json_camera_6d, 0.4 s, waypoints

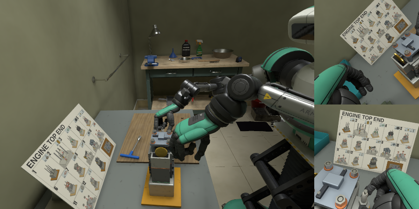R 24 127 739, -3 100 -3, -99 -2 16, 1, tips 15 36 123, 19 60 125, 7 44 71, -10 40 63, -21 40 56. L 85 132 474, 6 90 44, 97 4 -22, 24, tips 15 -28 124, 24 -66 125, 6 -67 125, -10 -40 66, -21 -39 59. Base. Camera 646, -4 -90 -44
{"right": {"position": [0.024, 0.127, 0.739], "rotation": [-0.155, -0.030, -0.987, -0.988, -0.021, 0.156], "gripper": 0.001, "thumb": [0.015, 0.036, 0.123], "index": [0.019, 0.060, 0.125], "middle": [0.007, 0.044, 0.071], "ring": [-0.010, 0.040, 0.063], "little": [-0.021, 0.040, 0.056]}, "left": {"position": [0.085, 0.132, 0.474], "rotation": [0.216, -0.442, 0.871, 0.975, 0.042, -0.220], "gripper": 0.024, "thumb": [0.015, -0.028, 0.124], "index": [0.024, -0.066, 0.125], "middle": [0.006, -0.067, 0.125], "ring": [-0.010, -0.040, 0.066], "little": [-0.021, -0.039, 0.059]}, "base": [0.000, 0.000, 0.000]}

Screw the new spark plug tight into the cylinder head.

{"right": {"position": [0.026, 0.128, 0.738], "rotation": [-0.583, -0.095, -0.807, -0.771, -0.247, 0.587], "gripper": 0.000, "thumb": [0.015, 0.038, 0.122], "index": [0.020, 0.057, 0.124], "middle": [0.007, 0.044, 0.069], "ring": [-0.010, 0.040, 0.062], "little": [-0.021, 0.040, 0.056]}, "left": {"position": [0.084, 0.132, 0.474], "rotation": [0.215, -0.442, 0.871, 0.975, 0.042, -0.220], "gripper": 0.024, "thumb": [0.015, -0.027, 0.124], "index": [0.024, -0.066, 0.125], "middle": [0.006, -0.067, 0.125], "ring": [-0.010, -0.041, 0.066], "little": [-0.021, -0.039, 0.059]}, "base": [0.000, 0.000, 0.000]}
